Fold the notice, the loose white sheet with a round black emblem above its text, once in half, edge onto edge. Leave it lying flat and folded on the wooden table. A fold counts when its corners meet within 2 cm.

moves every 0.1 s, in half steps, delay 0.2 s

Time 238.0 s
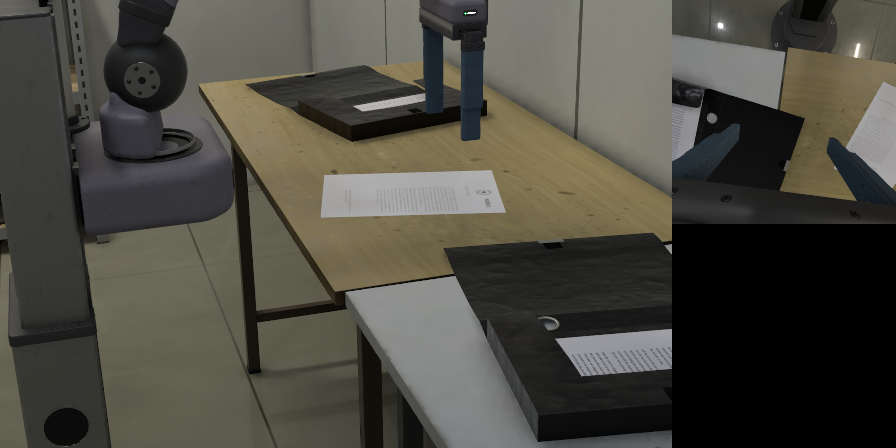C521 R536604616499600500474500597128e464511611

hold
R499504513500494500500
R496508529500486500500
R492516556500476500500
R490526581500464500500
R488538600500454500500
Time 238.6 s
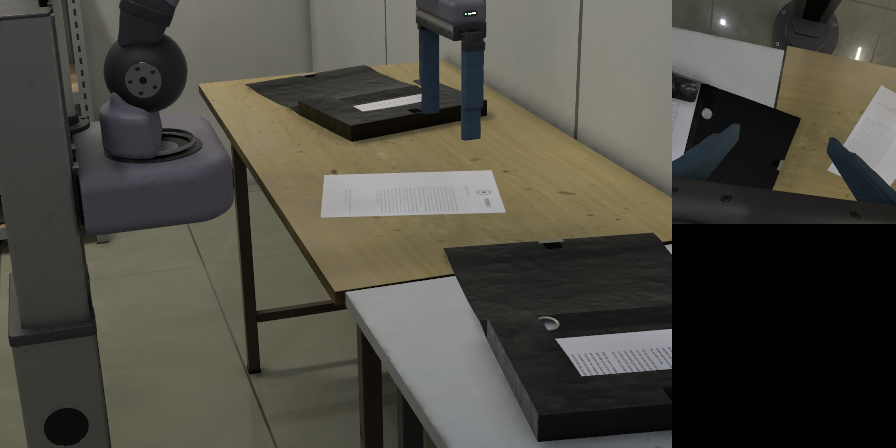C521 R536605620499600500467500594128e464511612

R487544611500450500500
R486548614501448498500
R486552614503448499500
R485554612502450501500
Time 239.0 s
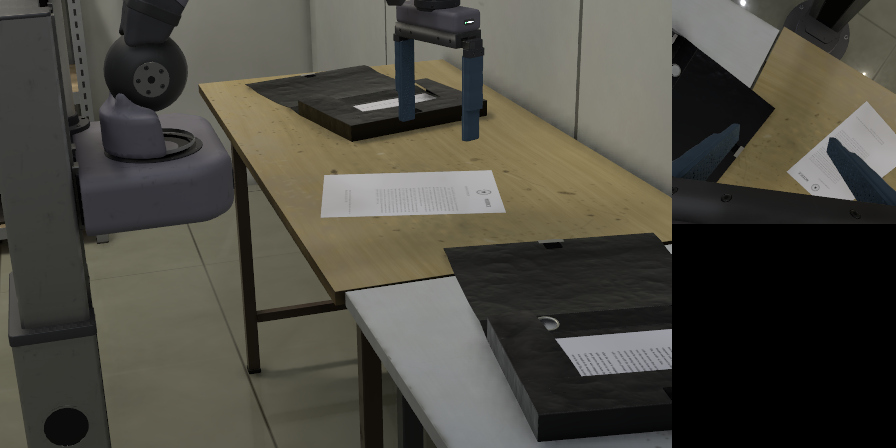C521 R533613642499600499437500578128e466513618

R486558612502450501500
R487562611503450499500
R488564609503450499500
R488566604501452498500
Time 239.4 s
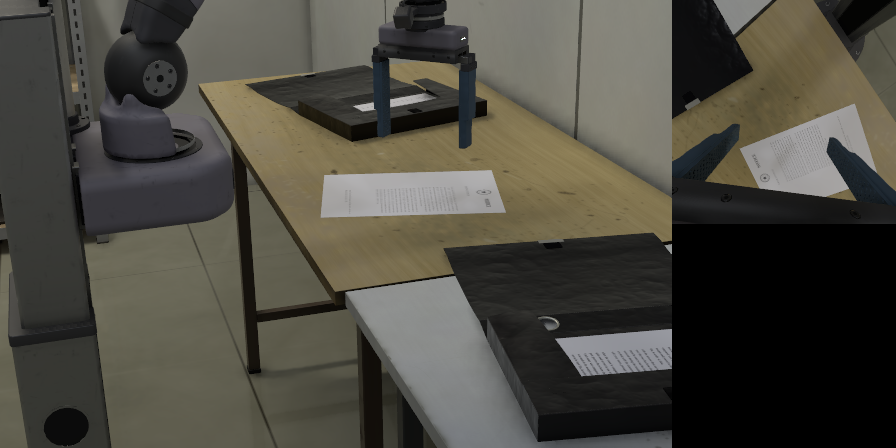C521 R530626666499600499413500548128e472518630

R488572600501454498500
R490570585503462499500
R492562567503470499500
R495546544503480499500
